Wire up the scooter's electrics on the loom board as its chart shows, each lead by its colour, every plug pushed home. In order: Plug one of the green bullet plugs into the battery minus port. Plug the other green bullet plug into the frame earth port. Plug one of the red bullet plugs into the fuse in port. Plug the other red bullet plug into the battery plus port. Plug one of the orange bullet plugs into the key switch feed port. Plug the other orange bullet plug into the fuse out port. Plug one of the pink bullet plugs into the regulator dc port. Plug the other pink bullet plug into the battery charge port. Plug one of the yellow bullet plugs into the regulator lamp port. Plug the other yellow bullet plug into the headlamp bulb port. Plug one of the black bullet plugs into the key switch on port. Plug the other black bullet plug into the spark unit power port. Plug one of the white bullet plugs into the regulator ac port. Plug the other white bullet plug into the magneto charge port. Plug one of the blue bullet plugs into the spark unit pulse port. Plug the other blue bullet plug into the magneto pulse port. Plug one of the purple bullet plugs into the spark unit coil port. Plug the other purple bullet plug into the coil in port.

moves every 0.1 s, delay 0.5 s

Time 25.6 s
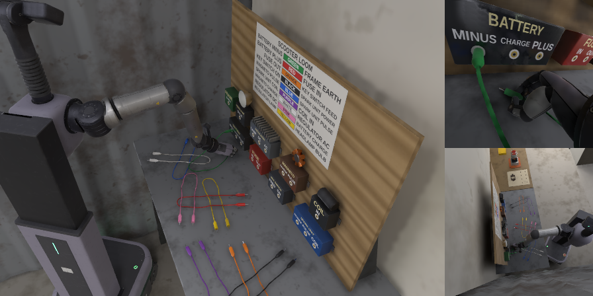C540 R511765554525581553594493467003t514527590i515547592m505537557r492534552e458663520

R468449509499522502500t501506498i501494497r500501498
R471454512499523502500m500501498r500501498
R475458516500523502500t501507498i501493497
R478460519500525503500
R484461524500527503500
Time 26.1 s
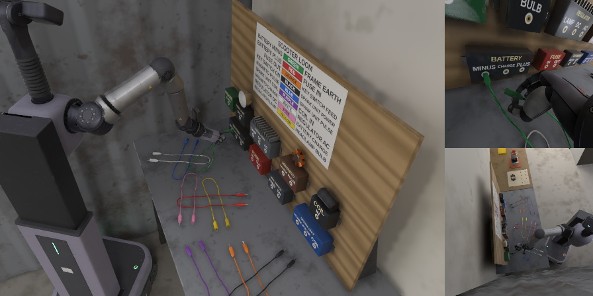C540 R497743555533582547586495449002t514527590i516547592m505537555r492535549e448641524

R490462530500530504500t501504498i501495497
R500467534501531504500t501503498i501497498
R512475537501530504500m500499501r500499501
R522485534501525504500t500504498m500499502
R529494529501518503500i500496497
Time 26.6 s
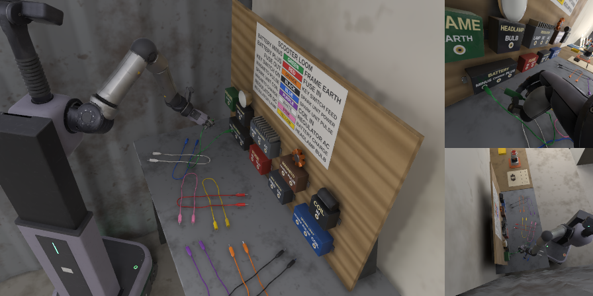C540 R488725561546583533563497422002t514528591i515547592m505538553r492536547e435630528

R526499520501511502500t500505498i500495497m501500500r500501500
R518500511t501506498i501494497m500501499
Rm500501498r500501499
hold
Rt500503499i500496499
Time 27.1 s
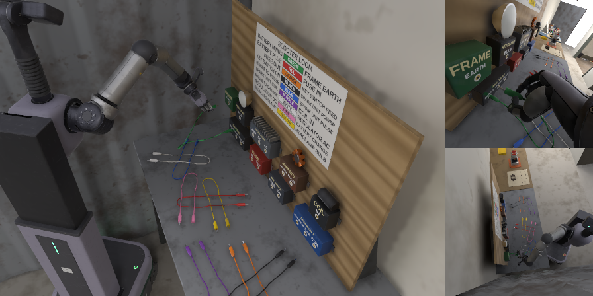C540 R494718573550585518535499406002t515527590i516547592m505537555r492535548e437637534

Ri500497499m500499501r500499501
Rm500499502
Rr500499502
Rm500500502
hold
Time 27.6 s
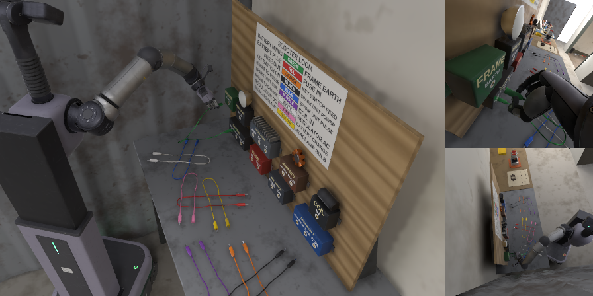C540 R498718576550585516530500405003t515527590i515547592m505538553r492536547e438642536

hold
hold
hold
hold
hold
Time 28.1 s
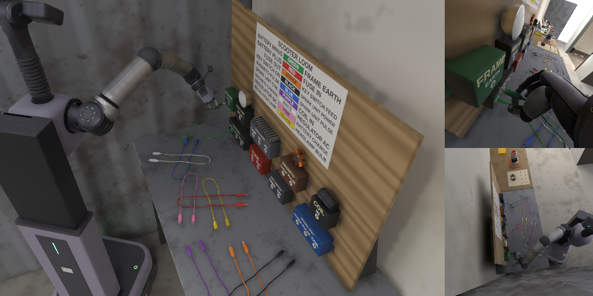C540 R498718576551585516530500405003t514527590i515547592m505537555r492535549e438642536

hold
hold
hold
hold
R502499499499501502500
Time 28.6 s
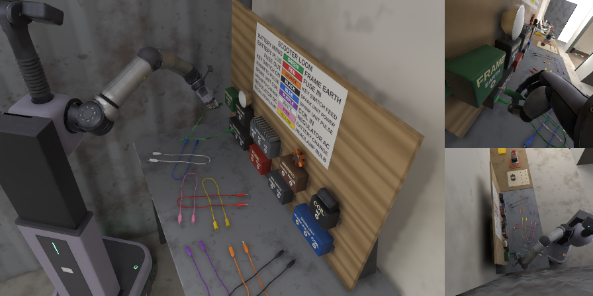C540 R498718576551585516530500405003t514527590i515547592m505537556r492535549e438642536

R505498498498501504500
R508499499
R508498500499501503500
R507499501
R505499502
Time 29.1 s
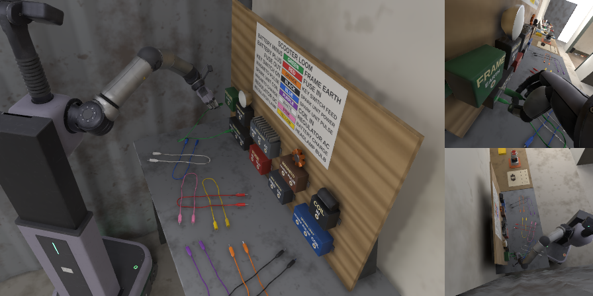C540 R499718576550585516530500405003t514527590i515547592m505537556r492535549e438642536

R504499502
R503499502
R503499502
R503499501
hold
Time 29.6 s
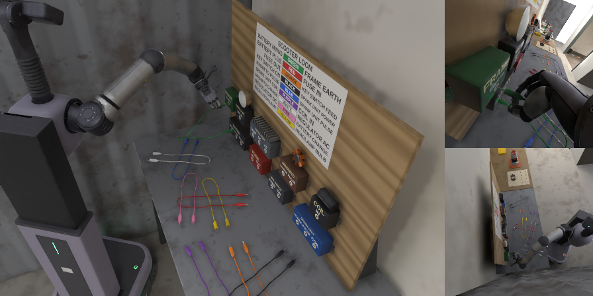C540 R502718576547587514529500404003t514527590i515547592m505537556r492535549e440645536

hold
R501499500
Ri501496497
Rt501504499i501495497m500500499
Rr500501499
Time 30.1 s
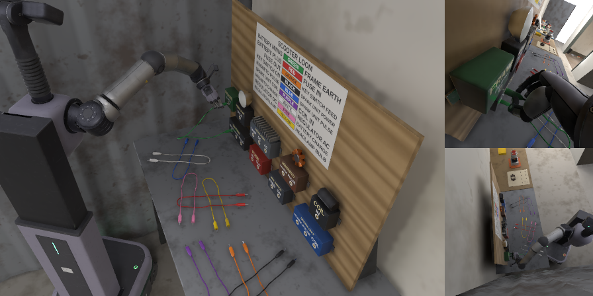C540 R503718576547587514529500404003t514527590i515547592m505537556r492535549e440646537

Rt502505498i501494497m500501498r500501498
Rt502506498
R500499500500500498500t502509496i502491495
R499499500503500492500t503516492i504485490r500500501
R499500500505500484500t504524485i505479483r500500501
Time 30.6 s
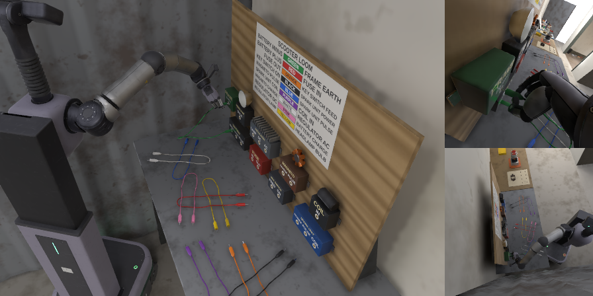C540 R503718577547587514529500404002t514527590i515547592m505537555r492536549e441646537

R499500500507500477500i504479482r499500500
R499500499507500475500t504521488i505481486m500500499r500500499
R501499501506500481500t504516491i504484489m500500498r500501498
R503499502t503515492i503485491
R505499503502500495500t504518490i504483488
R506499504t504520488i505481486
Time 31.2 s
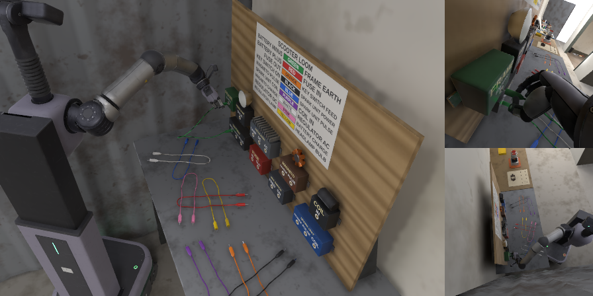C540 R504718577558580517529500404002t513528590i515547592m505538554r491536548e438645538

R507500505t504522486i505479483m500500501
R509500505t505524484i506477481r500499500
R510500506t506524483i506476480
R509500506
R508500506
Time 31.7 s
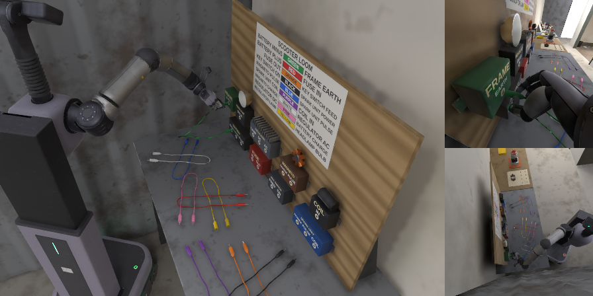C540 R505718577570568521529500404002t513528591i515547593m505538552r491537546e435646541

hold
hold
hold
hold
hold
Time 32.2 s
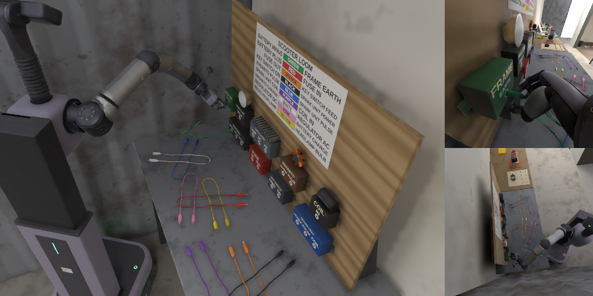C540 R506718578570568521528500404001t512529590i515547593m505538553r491536546e436648542

R504500502
R500499499
R498499498
R497499497
hold
hold
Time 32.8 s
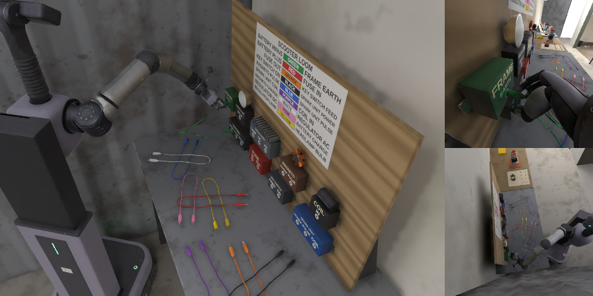C540 R506718578570568521528500404001t512530590i515548593m505538553r491536546e436648542

Rt506523484i506476480
Rt505520488i505480485m500500499r500501500
Rt504516492i504483489r500501499
Rt503513493i503485491
Rr500499500
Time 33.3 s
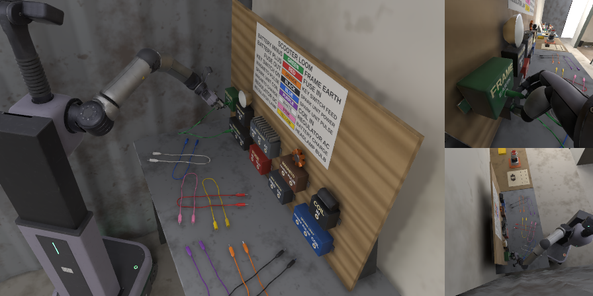C540 R506718578570568521529500404001t512529591i515547593m505538553r491536546e436646541

Rr500500501
hold
hold
hold
hold
hold
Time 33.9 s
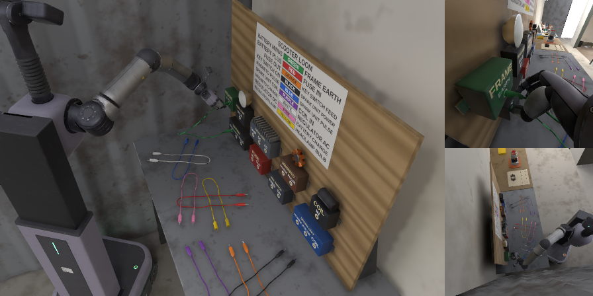C540 R506718578570568521529500404002t513528591i516546593m505538552r491536546e436646541

hold
Rt503514493m500500501
Rt503511495i502490493m500499502r500499501
Rt502503498i500500496m500499505r500499504
Rt501496499i499509498m500498507r500498507
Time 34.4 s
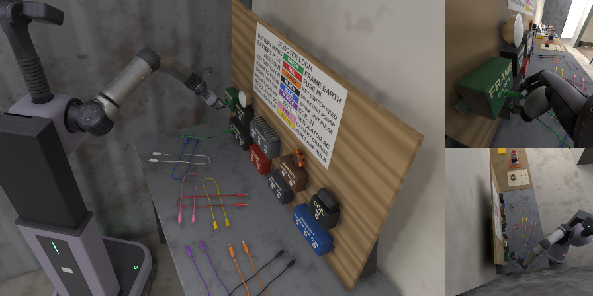C540 R506718578570568521529500404002t513528591i516546593m505538552r491537547e436646541

Rt501494500i499510499m500500505
Rt501493501i499510500r500499506
Rt500496500i499504500m500500504r500499505
Rt500499500i500501500r500499505
Rm500500503
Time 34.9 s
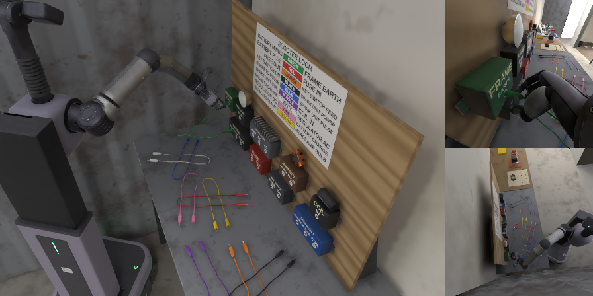C540 R506718578570568521529500404002t513528591i515548592m505537555r491536549e436646541

R494494496
R488489491r500501500
R481486474499502501500r500500499e491471488
R476486454498504502500r500500498
R479494436498506503500r500500498
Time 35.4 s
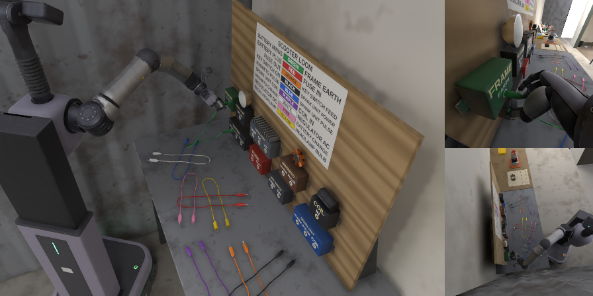C540 R506718578570568521529500404013t514522591i514557591m505536562r492533558e436646541

R486505424498507504500r500500498
R494516419497508504500
R500524418497508505500
R505529419497508505500
R508532420497508505500
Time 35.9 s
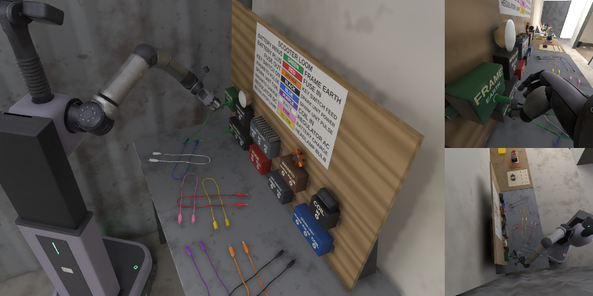C540 R500715569570569519527499404013t514522591i514557591m505537563r492534557e433636536

R510535422497507504500
R512538423498507504500e523517489
R514541425498507504500
R515543426498508505500
R517546429498508505500
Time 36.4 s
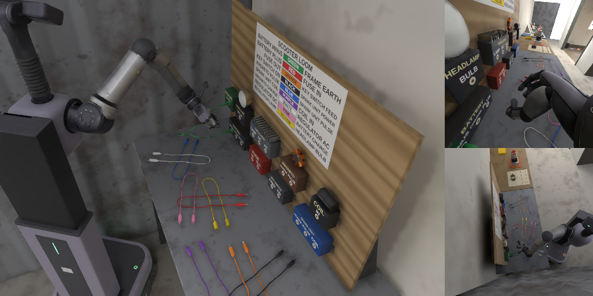C540 R500723536567574509517497401013t514522591i514557591m505537563r492534556e438631526

R518549432498508505500
R518548443498507504500
R516545455498505503500
R511533472499504502500
R506519485
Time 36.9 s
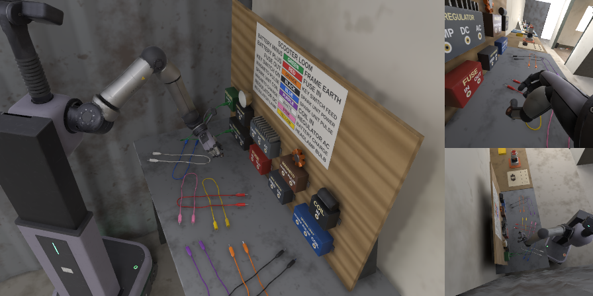C540 R505737510563577502508495400013t514522591i514557591m505537563r492534556e448640521

hold
R499502498500500500500
hold
R499499500
hold
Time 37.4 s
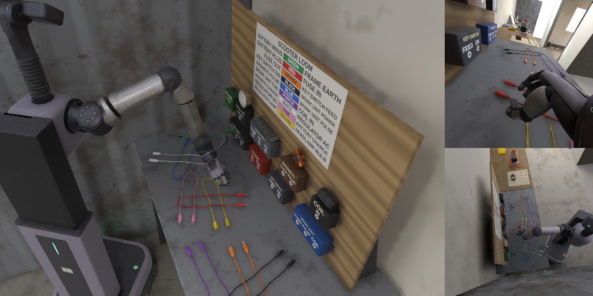C540 R511755491559580495501493400013t514522591i514557591m505537563r492534556e458654516

hold
hold
R499499500
R499499501
hold
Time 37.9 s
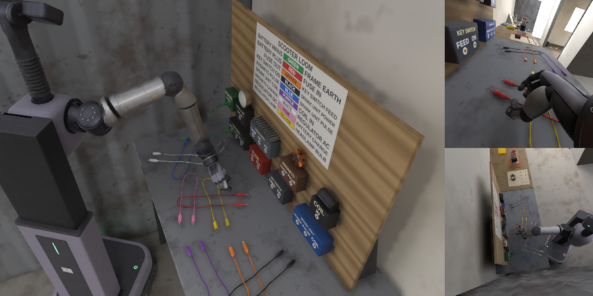C540 R512756490559581495500493400013t514522591i514557591m505537563r492534556e458655516

R499500501
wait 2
R499499500
hold
R500499500
R509508496500499500500
R521518491500498500500
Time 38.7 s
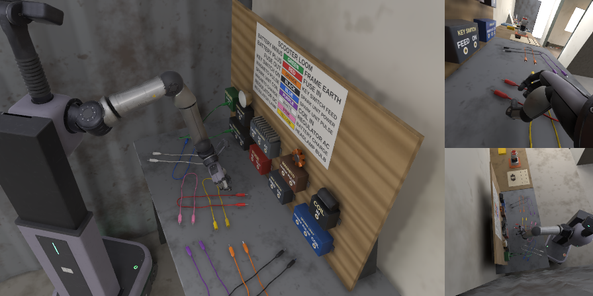C540 R512756490559581495500493400013t514522591i514557591m505537563r492534556e458655516

R525524489
R522524492
R514519497
R506512502
R502508505
R500506506
R500504505
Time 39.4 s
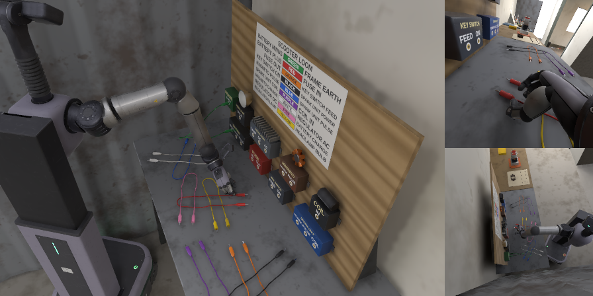C540 R519763488559581496502493400013t514522591i514557591m505537563r492534556e461662512

R499503504
hold
hold
Ri500499501
R499501502
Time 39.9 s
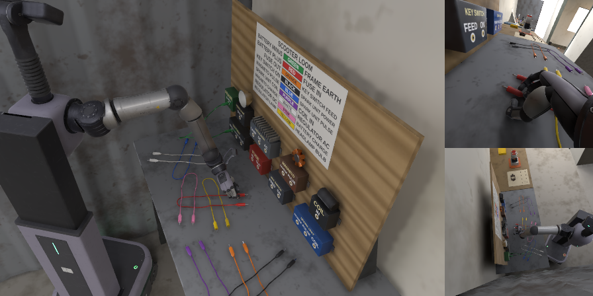C540 R520766489559581496502493400013t514522591i514557591m505537563r492534555e462667512

Ri499498501
hold
Rt500502500i499499500
Rt500504500
Ri500501499
hold
Rt500502500
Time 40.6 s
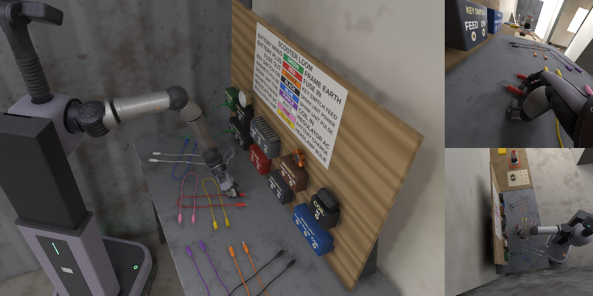C540 R520767490559581496502493400012t514523591i514557592m505537563r492534555e462667512

hold
Rt499498500i500499500
Rt499500499i500497499m500500499r500500499
Rt500503498i501494498m500500497r500500497
Rt500505498i501494498
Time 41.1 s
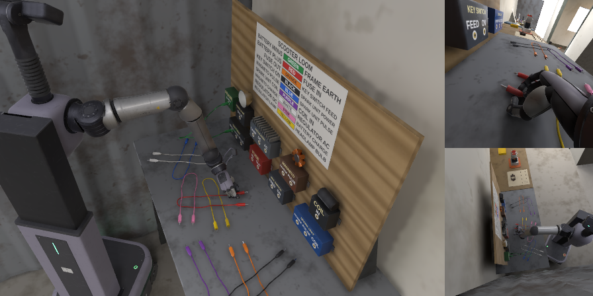C540 R520767490559581496502493400008t515527590i514557591m505537563r492534555e462667512

Ri501495499m500500497
Rt500503499m500500497r500500498
Ri500497500r500500498
R498492500t500503499m500500497r500500498
R497482501t500504499i500496499r500500498
R491465505500497501500i501496499m500500497r500500498
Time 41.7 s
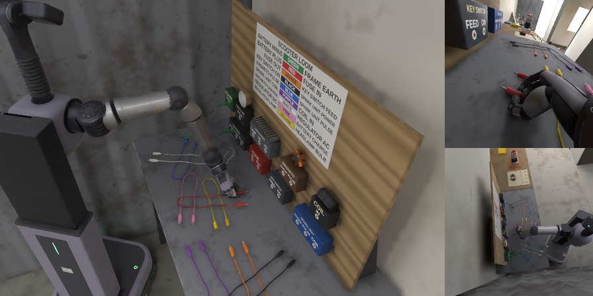C540 R520767490559581496502493400002t515530589i515552590m505537559r492534553e462667512

R483448511501494502500t501505499r500501498
R476442525502489503500i501495498m500500498r500501498
R472446539503485504500m500501498
R486465552504483505500t500505498r500501499
R506487559504482505500
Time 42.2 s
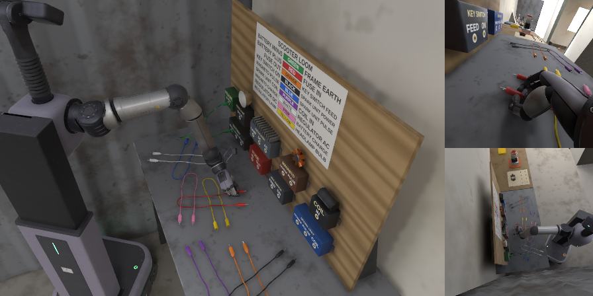C540 R519763490559581496503493400001t515530589i515551591m505537555r492534550e461663512

R525503554503486504500
R535509543502490503500
R530508526
R518504513
hold
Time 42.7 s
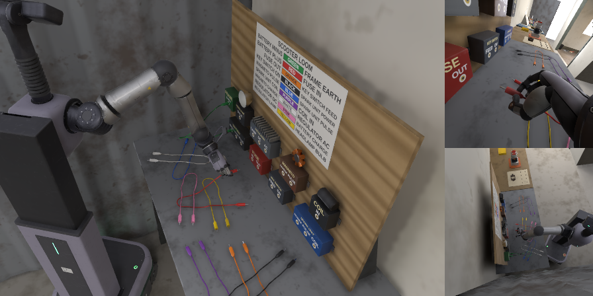C540 R513746505554584510522498402001t515531590i515551591m505538553r492535548e453644517

hold
hold
hold
hold
R499499500
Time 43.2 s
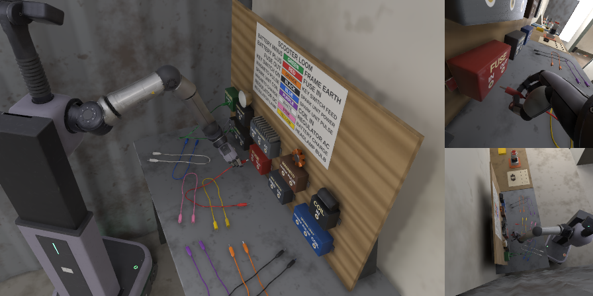C540 R523749517550585516530500405001t515531590i515551591m505538553r492535547e456650517

R500499501
R502500502499500502500
R505500503498500504500
R507500503
R508499503
R507499503
R505499503
R504499503
